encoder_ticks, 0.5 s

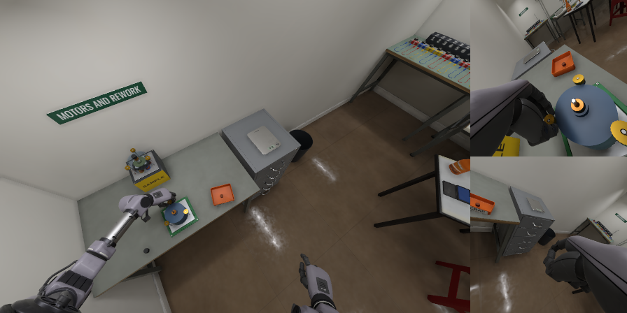R joints -44 -7 134 -2 -53 -7, 231 -252 246, 0 -1 -100, 100 0 0, 0, tips 32 78 94, 26 110 121, 5 41 64, -11 37 59, -27 36 54. L joints -16 34 85 65 -42 -53, 334 434 103, -1 1 -100, -85 53 1, 16, tips 16 -31 124, 22 -61 125, 5 -63 125, -12 -42 56, -28 -39 51. Torso joints 702. Base. Camera 223 20 1019, 47 15 -87, 31 -95 0
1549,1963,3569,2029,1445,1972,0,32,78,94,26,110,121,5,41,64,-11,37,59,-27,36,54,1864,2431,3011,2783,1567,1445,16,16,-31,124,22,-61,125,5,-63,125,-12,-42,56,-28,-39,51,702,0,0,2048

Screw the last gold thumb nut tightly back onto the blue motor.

1551,1962,3570,2028,1444,1971,0,32,78,94,27,110,121,5,40,64,-11,38,58,-27,36,54,2149,2396,2708,2803,1064,718,1,14,-46,119,21,-56,123,5,-56,122,-12,-41,56,-27,-39,52,702,0,0,2048
